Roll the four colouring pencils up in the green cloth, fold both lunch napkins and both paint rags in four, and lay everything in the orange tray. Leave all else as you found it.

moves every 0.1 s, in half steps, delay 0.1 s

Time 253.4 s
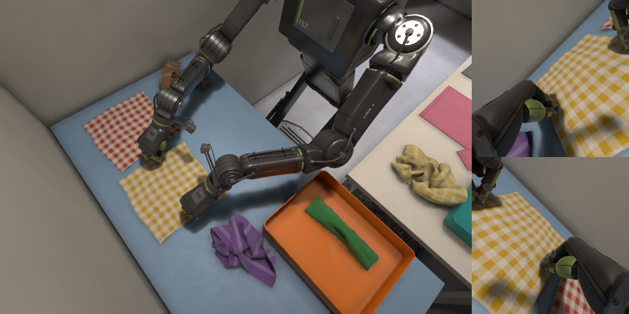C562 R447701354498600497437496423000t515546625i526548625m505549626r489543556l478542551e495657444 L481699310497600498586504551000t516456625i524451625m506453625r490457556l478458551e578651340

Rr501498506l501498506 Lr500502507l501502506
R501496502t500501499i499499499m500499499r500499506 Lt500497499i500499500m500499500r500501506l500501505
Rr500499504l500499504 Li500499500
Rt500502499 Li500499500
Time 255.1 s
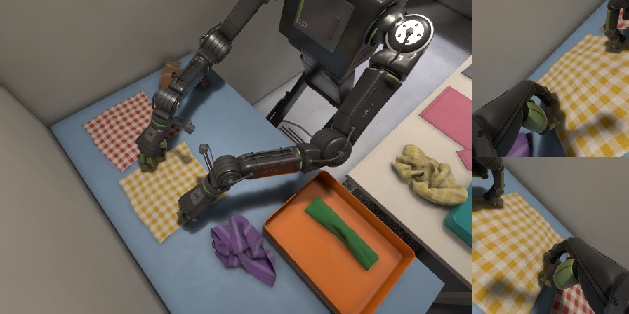C562 R447701353498600498437497423035t515521625i525570627m506572626r490540565l479539559e494656442 L479699310498600499586503551036t514479625i526429627m506428626r490460566l479460559e577650340

R495496497502500499500t500499500 L495498497t501501500
R495498497 L495498497502500499500i499500500
R495498497502500499500 L495496497
R496496495 L495496497
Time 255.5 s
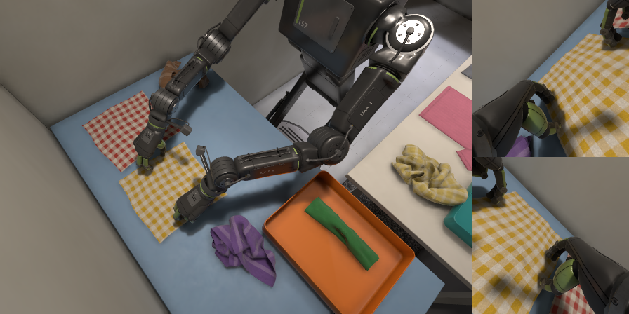C562 R445701352500600499437499423045t515517624i524577625m506577625r490540566l478539559e494654440 L478699309499600500586501551045t515483624i524423625m506424625r490460566l479460559e574648341

R496498495 L495498497502500499500
R497502497 L497502500
R500504500 L500506500
R501506502 L503508500
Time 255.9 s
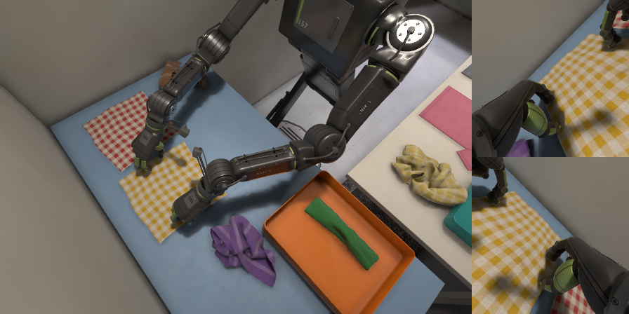C562 R444701351500600500437500422045t515517624i524577625m506577625r490540566l478539559e493652438 L476700308500600501586500551045t515483624i524423625m506423625r490460566l479460559e571647341

R503508503502500499500 L503508503
R503508503 L503508503
R501506502 L503506500
R501504502 L503504500
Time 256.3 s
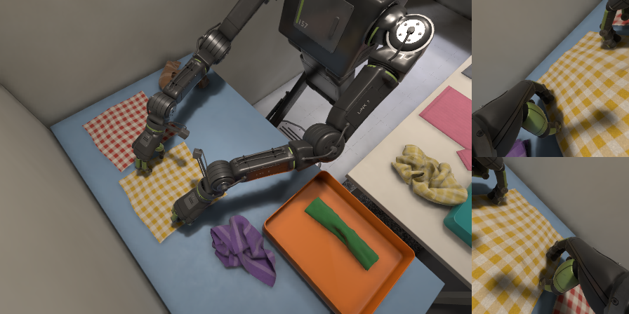C562 R444703351501600500437501422045t515517624i524577625m506577625r490540566l479539559e494652437 L476702308500600501586500551045t515483624i524423625m506423625r490460566l479460559e571647342

R501502502
L503502503499500498500
hold
Lm500499501
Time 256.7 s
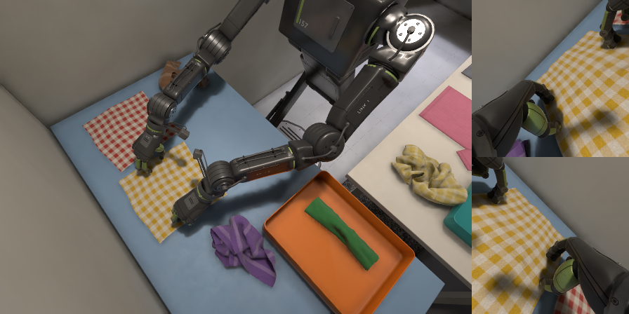C562 R444704351500600500437500422045t515517624i524577625m506577625r490540566l478539559e494652437 L476702308500600500586500551045t515483624i523423625m506424625r490460566l479460559e570647342

Rt500502500i499498500m500498500 Lt500498500i500502500m500501500
Rt501507499i499497500m500497499 Lt500494500i500503500m500502500r500500499
Rt501513498i499494499m500494498r500500497l501501498 Lt501487498i500506499m500505499r500500497l500500498
Rt501517497i499493499m500493498 L504502502t501483497i500509499m500508498
Ri500493499m500494499r500500497l501500497 Lm500507498r500500497l500500497
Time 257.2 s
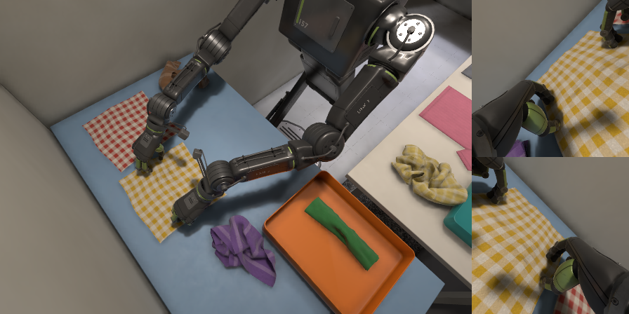C562 R444704351501600500437501422036t515523623i523574625m506573624r490540565l479539559e494652437 L476702308500600500586500551036t515477624i523426625m506426625r490460565l479460558e570647342

Rm500496500r500500497l500500498 Lt499508502i500499501m500498501r500500502l500500502
Rt500501500i500497500m500497500l500500498 Lt499511503i500497501m500498502r500500502l500500502
Rt500498502m500499501r500500497l500500498 Li500497501
Rm500499501l501501498 Lt500501501i500500501m500502501r500499501l500500501
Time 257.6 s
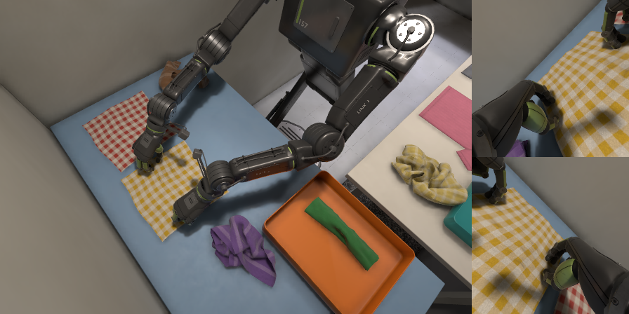C562 R444704351501600500437501422017t516535621i523567624m506567623r490540561l479540556e494652437 L476702308500600500586500551030t515475624i524430625m506429625r490460565l479461558e570647342

Rr500501497l501501498 Lt500494499i500502500m500502500
Ri500498500m500498500l500501498 Lt501487497i500505499m500505498r500499498l500500498
Rt500502500i500497500m500497500 Lt502482495i499509498m500508497r500500497
Rt499501500i500498500m500498500r499501499l500501499 Lt501486496r500500497l501500497
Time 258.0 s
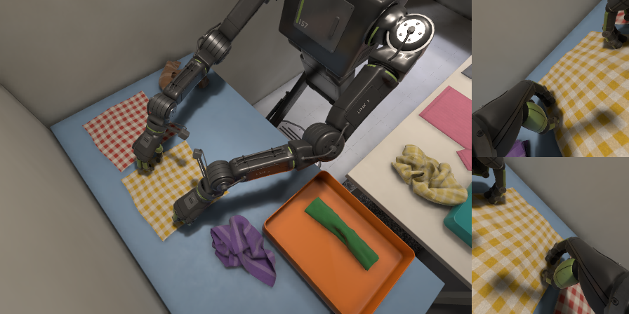C562 R444704351501600500437501422018t516533623i523566624m506566624r490541558l479541553e494652437 L476702308500600500586500551023t515470624i524432625m506432625r490459565l478460559e570647342

Rt499500500 Lt499509502i500498501m500498502r500500502l501501502
Rt499498500r500501501l500500501 Lr500500502
Rt499497501i500500501r500500502l500499502 Li501493502l500500502
Rm500501501r500500503l500499503 Lt500505501i501494502r500500501l500500501
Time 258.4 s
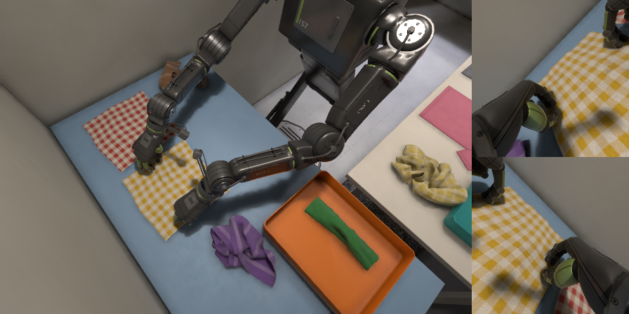C562 R444704351501600500437501422015t516534623i523564624m506564624r490542558l478541552e494652437 L476703308500600500586500551018t515468623i523436624m506435624r490460565l479461559e570647342

Ri500501501r500499503l501499503
Ri501500500r500499503 Li501495501
Rm500499500r500500502 Lt500503500i501492500m500496500
Rt500498500i500501500m500501500r500500502l500500501 Lt500503500i501491500
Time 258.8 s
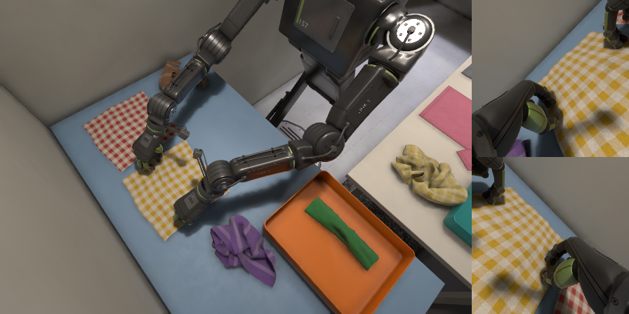C562 R444704351500600500437501422018t515532624i523564625m506564625r490541562l479540556e494652437 L476702308500600500586500551025t515473624i524434626m506433625r490460566l479461559e570647342

Rt500495500i500504500m500503500r500500502l500500502 Lm500496500
Rt500492500i500506500m500506500r500500502l500499503 Li500494501
Rt499492501r500500502 Li500496501
Rt499493501i500505501m500505501r500500502
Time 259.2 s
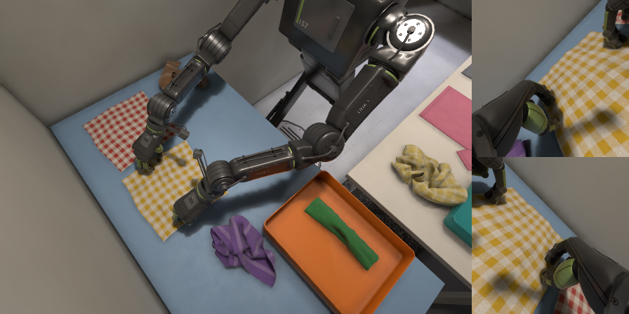C562 R444704351501600500437501422023t516529623i524567625m506567625r490541564l479540558e494652437 L476702308500600500586500551033t515476624i524428625m507429625r490460566l479461560e570647342

Rt499491501i500506501m500506501 Lt500504500i500494500m499496500
Rt499490500i500505500m500506500
Rt500490500i500505500m500506500 Lm500496500
Rt500493500
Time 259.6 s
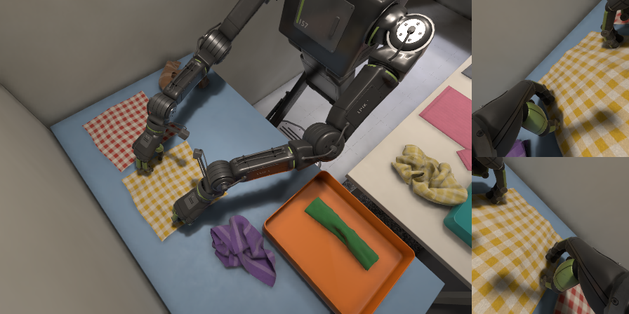C562 R444704351501600500437501422037t515521624i524572625m506573625r490541566l479539559e494652437 L476702308500600500586500551039t515479624i524425625m506426625r490460566l479461560e570647342

Rt500491500i500506500m500506500 Lt500504501i500494501m500495501
Ri500506500
Ri500506500 Lt500503500
Ri500503500m500503501
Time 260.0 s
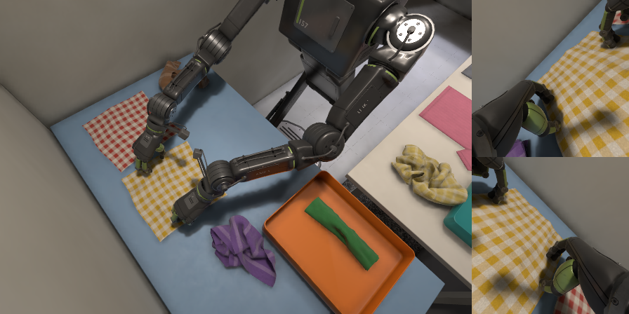C562 R444704351501600500437501422050t515513624i523577625m506579625r490541566l479539559e494652437 L476702308500600500586500551046t515482625i524421626m506422625r490460566l479461560e570647342

Rt501507500i500498500m500498500
Rt501514499i500493499m500494499r500500497l501501498 Li500498500
Rt501520498i499490499m500492499 Li500499499
Rt501514498r500500497l501500497 Lm501500500
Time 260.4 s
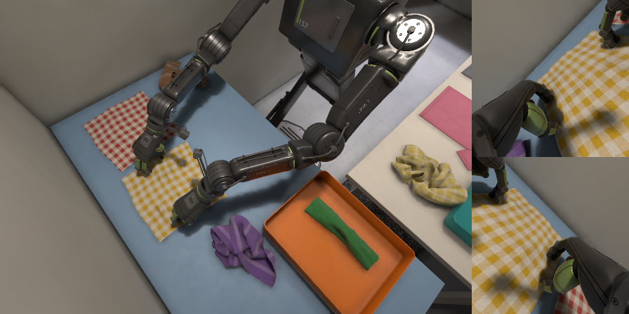C562 R444704351501600500437501422044t515518624i523576625m506577625r490541565l479539559e494652437 L476702308500600500586500551048t515483624i523420626m506421625r490460566l479461560e570647342

Rt500505499i500496500m500496500r500500497l500500498 Li500500499m500501500
Rt500499500i501498500l500500498 Lt500499500i500499500m500499500
Rt499497501r500500497l500500498 Lt501495500i500502501m500502500l500500499
Rt499497502i500499501l500501498 Lt501490499i500505500m500504499r500500497l500500498
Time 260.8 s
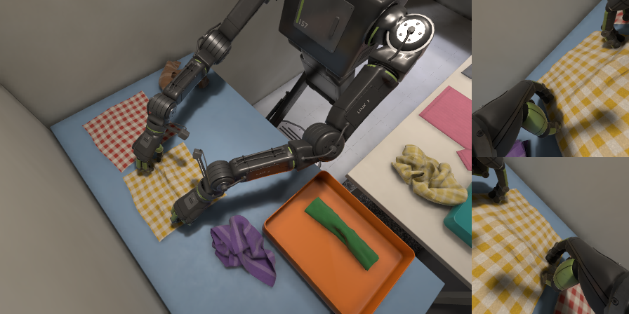C562 R444704351501600500437501422024t516530622i523569624m506570624r490541561l479540556e494652437 L476702308500600500586500551048t515483624i523420625m506422625r490460566l479461560e570647342

Rt499497502i500500501m500500501r500501498 Lt501488498i500506499m500506499l501500497
Rr500501500 Lt500493499i500506500r500500497
Ri500499500m500499500r500500502l500500502 Lt500498500m500503500r500500497l501499497
Rm500498500r500500503 Lt499512502i500498501m500496502r500500502l500500503
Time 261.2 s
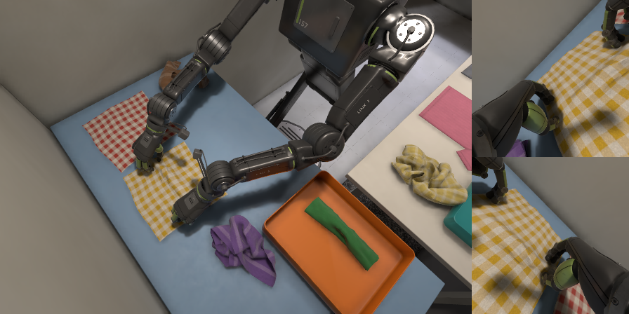C562 R444704351501600500437500422026t515528624i523569625m506570625r490541559l478541554e494652437 L476702308500600500586500551032t516472623i524425625m506427624r491460563l479461557e570647342

Rl501499502 Li500497500m500495501r499499503l499500503
Ri500499500r500500502l501499502 Li500496500
Lt500504500r500500502l500500501
Rr500500502 Lt500505500m500498501
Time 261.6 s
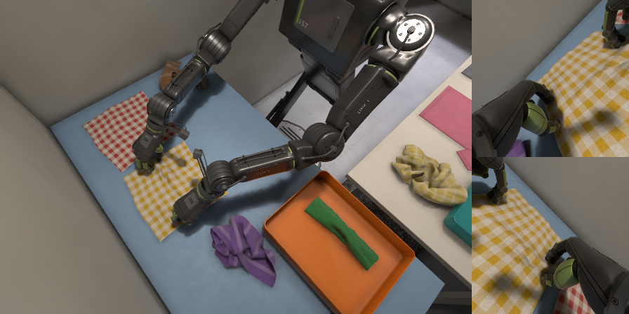C562 R444704351501600500437501422025t515528624i523568625m506569625r490541562l479540556e494652437 L476702308500600500586500551041t515480625i523424625m506424625r490459565l478461559e570647342

Rl500500501
R504498502 Li501497501m500498501
R504492502498500501500 L503502500t500501500
R504488502t500499500 L503502500500500500500t500499500
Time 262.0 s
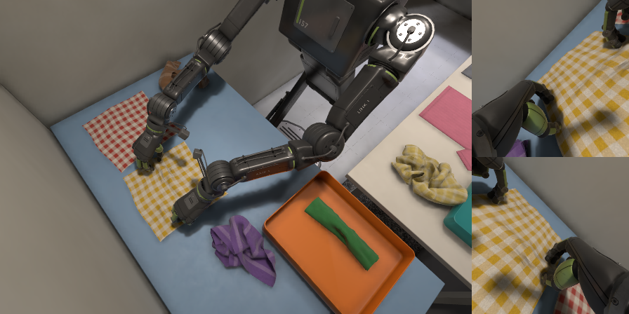C562 R444704351501600500437501422025t515528624i523567625m506569625r490541564l479539558e494652437 L476702308500600500586500551047t515484625i524422625m506423625r490460566l479461559e570647342

R504488502t500496500i500503500m500502500r500500502l500500502 Li500498500
Rt500489500i500510500m500509500
R503496503t500490500r500499501
R504498505498500501500 L501502502500500500500
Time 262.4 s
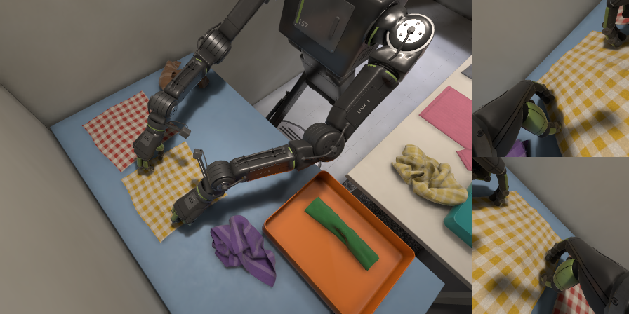C562 R444702351500600500437500422034t515523624i523571625m506572625r490541566l479539559e494653438 L476702308500600499586501551047t515484625i524422626m506423625r490460566l479461559e571647342

hold
Li500500499
R501500502 L504504502
R501504502 Li500501500m500498500
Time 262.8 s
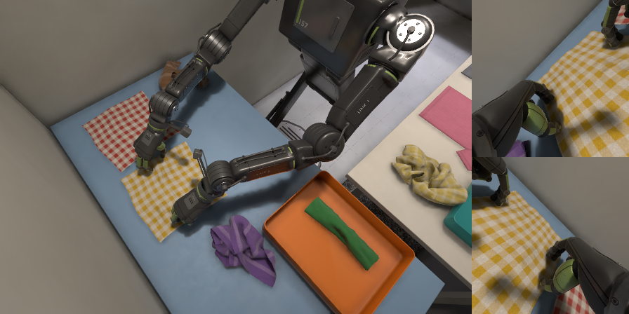C562 R445703351500600499437499422046t515516624i523577625m506577625r490540566l479539560e494653439 L476702308499600499586501551047t515484624i524421625m506423625r490460566l479461559e571647342

R503506500 Lt501500500
R503506500
R501506502 L503506500t501500500i500501500
R501504502
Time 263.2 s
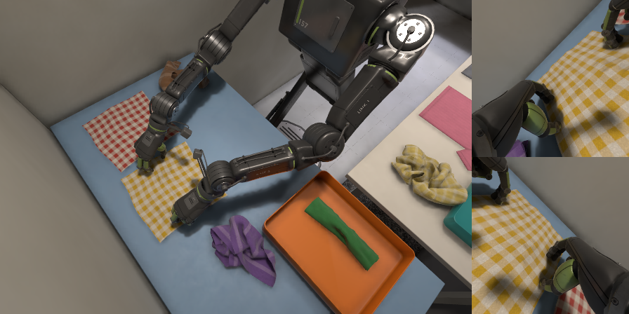C562 R445704351500600499437499422046t515516624i523577625m506577625r490540566l479539560e494654439 L476702308500600499586501551047t515484624i524422625m506422625r490460566l479461559e571647342

R501506502
hold
Rt501501500 Lm499500501
hold
Rt501502500 Lt500498500i500501500
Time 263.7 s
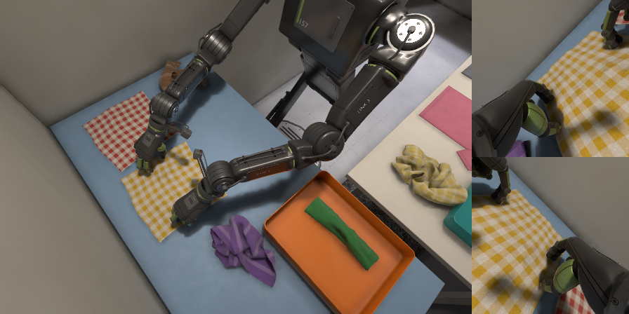C562 R445704351500600499437499422047t515516624i523577625m506577625r490540566l479539560e494653438 L476702308499600499586501551047t515484624i524423625m506422625r490460566l479461559e570647342

Rt501508500i500497500m500497500r500500499l500500499 L504506502498500501500t501491499i499504500m500503499r500500499l500500499
Rt500501500i501500500m500500501r499500500l500499500 Lt501484497i499507499m500507498r500500497l501500497
R503506503498502501500t501507500i500497500m500497500r500500499l500500499 Lt501482497i499508499m500508498
Rt500501500i500499500m500498500r500500501l501500500 Lt501486498i500508499m500507499r500500497l501499497
Rt501506500i499497500m500497499r500501500 Lt501491498i500507499m500506499r500500497l501500497
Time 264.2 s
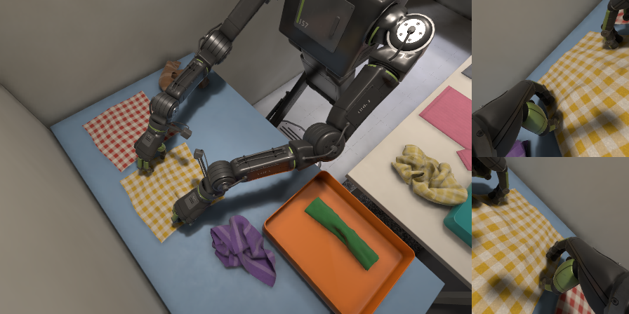C562 R445704351499600499437499423043t514518624i524576625m506576625r490540565l478539559e494653439 L476703308499600499586502551027t516471622i523429624m506429624r490460563l479461557e571647342

Rt501501500i500498500m500498500r500500501 L504504502500500500500t500494499i500507500m500506500l500500498
R501506504498500501500t501504500i500496500m500495500 Li500505500r500500497l500500498
Rt500504500i500496500 L504502502500500500500t500496500i500504500m500504500l500500498
Ri500496500m500495500 Lt500498500i500503500r499499497l500499498
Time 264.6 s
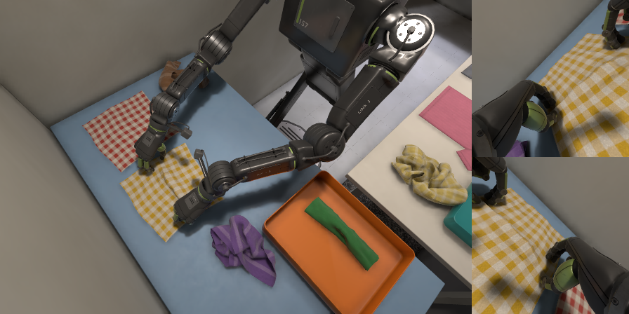C562 R445704351499600498436498423037t515520624i524572625m506572625r490540566l479539559e495654439 L476703308498600499586502551010t516461621i523437624m506436623r491460560l479461554e571648342

Rt500504500i500497500 Lt500502501i500501500m500501500
Rt500501500i500501500m500501500 L503502500500500500500t499505502i500500501m501500501l500499499
Rt501506499i500498499m500498499r500500499 Lt499506502i500499501m501499501r500498499l500499499
Rt501512497i500494498m500494498r500500497l500500498 Li500498501m500499501r500499500l500499501
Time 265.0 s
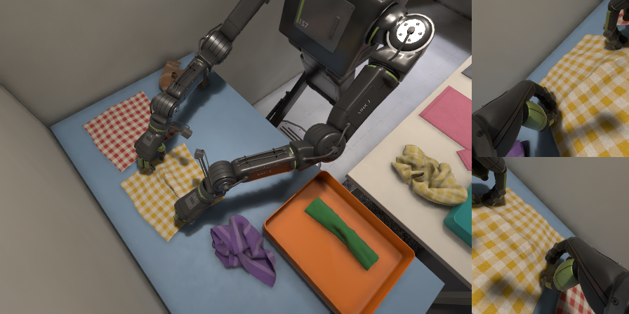C562 R445704351499600498436498423030t515523624i523569625m506568625r490540566l479539559e495654439 L476703308497600499586503551008t516462622i523439624m506438624r490459557l479460552e572648342

Rt502517496i499492498m500492497 Lt500505502r500500502l500500502
Ri499494499m500494498r500500497l501500497 Li501498501r500501503l501501503
Ri499496500m500496500r500500497 Lt500505502m500499501r500501503l501501503
Rt500499501i500498501m500499501r500500497l501500498 Lr500501503
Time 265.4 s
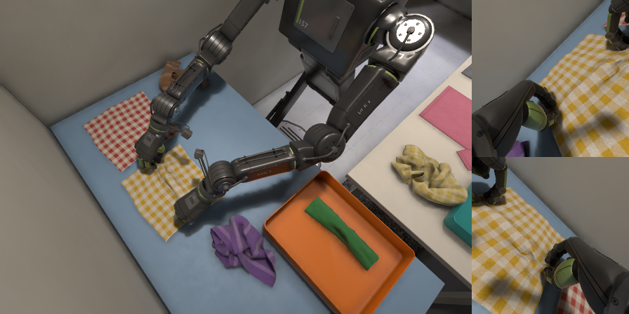C562 R445705351499600498436498423006t517540620i523561623m506560622r490540563l479539557e495654439 L476703308497600499586503551010t515463623i523439625m506437624r490459560l479460554e572648342

Rt499496502i501500501r500500497l500500498 Lr500500503l500500502
Rt499495502m500500501r500500497l500500498 Lr500500502l500500502
Rt499496502r500501498l500500498 Lr500500502
Rt499496502i500501501m500500501l500501499
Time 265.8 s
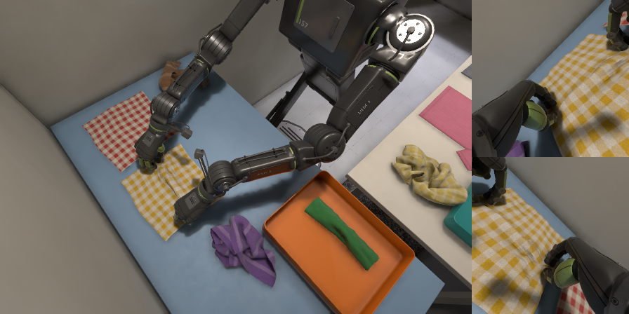C562 R445705351499600498436497423008t516537622i523560624m506560624r491540559l479539554e495654439 L476703308497600499586503551011t515464623i524438625m506437625r490459563l479460557e572648342

Rt499495502r499502500 Ll500500501
Rr499501502l500501501
Ri500499500l500500502
Rr500500502
Rt500495501i500501500m500501500r500500502l500500502 Lt500505501i500499500r500500501l501501501
Rm500502501r500499503l500500502 Lm500501500r500500502
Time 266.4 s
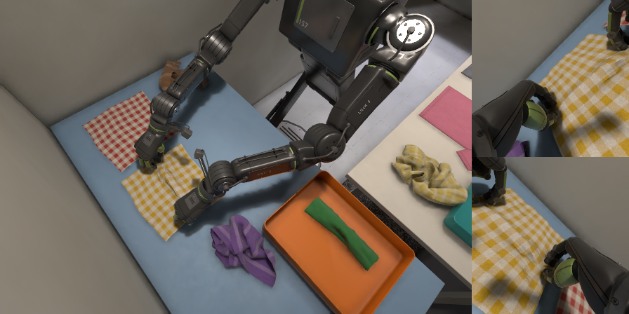C562 R445704351499600498436497423009t516536623i523560625m506560624r490541561l478540555e495654439 L476703308497600499586503551011t516464623i524438625m506437625r490459564l478460558e572648342

Rt499495502i500502501m500503501r500498503 Ll500500501
Ri500501500m500501500r500500504l501499503 L504504502498500501500m500499500l500500501
Rt500503500i500497499m500497499r500501502l501499502 Lt500498500i500502500m500502500r500500499l500500499
Rt501510497i499493498m500493498r500501498l501500499 Lt501492498i499505499m500505498r500500497l501500497
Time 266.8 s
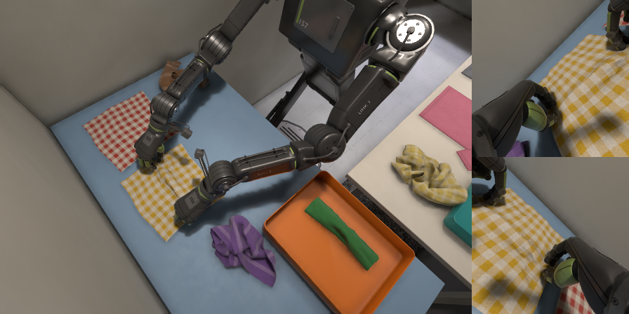C562 R445704351499600498436497423012t515535623i523562625m506562625r490540565l479540558e495654439 L476703308497600498586504551012t515464623i524438625m506437625r490459566l479461559e572648342

Rt501512496i499493498m500493497 Lt501488496i499507498m500507497
Rt501510497i499494499m500494498r500500497l501500497 Lt501489497i499506498m500506498r500500497l501499497
Ri500495499r500500497l500500498 Lr500500497
Rt501508497m499496499l500500498 L503502500i500503499l500500498
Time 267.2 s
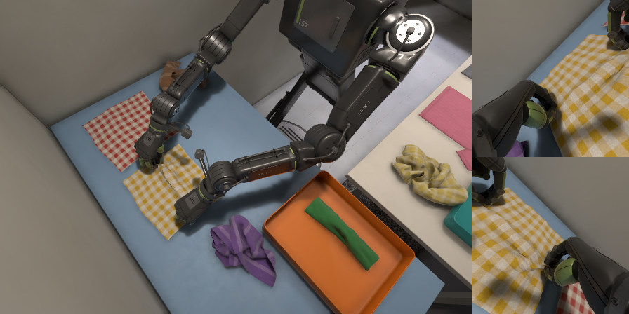C562 R445705351499600498436497423000t516542622i523556624m506556623r490540562l479540556e495654439 L476703308497600498586504551000t516454620i523444623m506444622r490459562l479460556e572648342

Rt501509497i500495499m499495499r500500497l500500498 Lt501496499i500504500m500502500r500500497l500500498
Rl500501498 Ll500500498
Ri499495498m500495498r500501497l500501498 Lt501495498i499504499m500503499r500499497l500499498
Rt501510496i499494498m500494498l500501498 Li499505499m500503499l500499498
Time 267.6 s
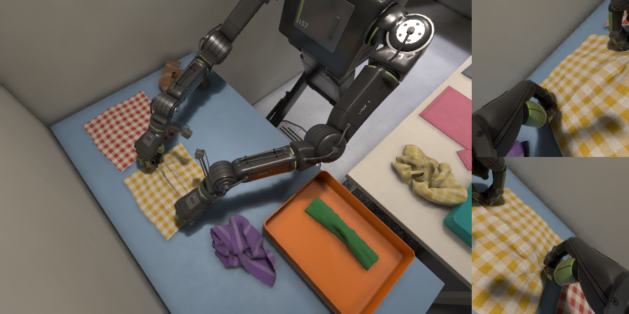C562 R445704351499600498436497423000t516542622i523555624m506555624r490540559l479541553e495654440 L476703308496600498586504551000t516454621i523445624m506445623r490460559l479460553e572648342

Rt501511496r500501498l500501498 Lt501494498r500499498
Ll500499499
Rr499501499 Li499505498m500503499r499499499l500499499
Rm500494497 Lt501493497
Rr500501499 L504496502r500499499
Rr500501499 L505482503r500499499
L504478502
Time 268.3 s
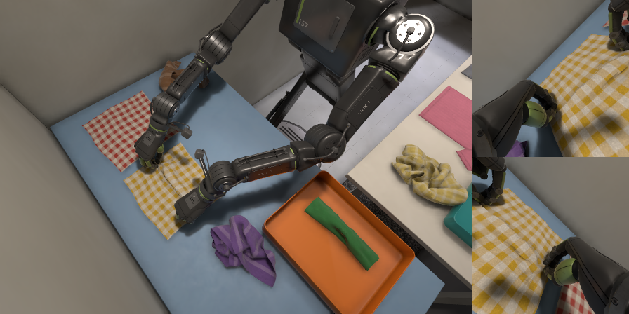C562 R445704351499600498436497423000t516542623i524555624m506554624r490542556l478542551e495654439 L476703308497600498586504551000t516454621i523446624m506447623r490458556l478458551e572649342

hold
L501494502
Lt499505503i501501501m500501502r500503510l501503509
hold
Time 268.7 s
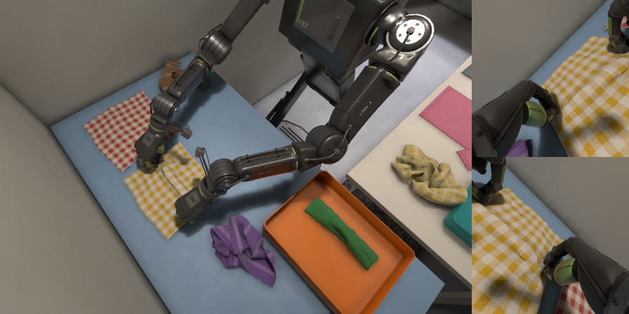C562 R445704351499600498436497423000t516542623i524555624m506554624r490543556l478542551e495654440 L477700308497600498586504551000t516454621i523446624m506447623r490457556l478458551e573649341

Lt499505503m500499502r500501505l500501504
Lt499519501i500485500m500484500r500500502l500500502
Lt500523500i501479500m500479500r500500502
L503498503t500519500i500482500m500482500r500500502
